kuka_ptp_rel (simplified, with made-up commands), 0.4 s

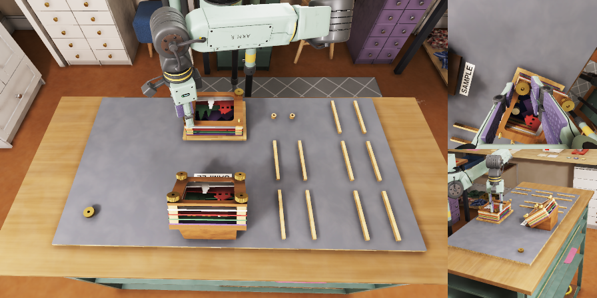R joints -41 113 67 122 58 96 -7, 536 -168 957, 0 0 -100, -99 -15 0, 32. Torso joints 577. Base. Camera 997 -160 1508, -52 10 -85, 22 98 -2

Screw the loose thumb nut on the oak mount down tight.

PTP_REL {A1 0.26, A2 -0.52, A3 -0.35, A4 0.10, A5 0.40, A6 0.42, A7 -49.27}
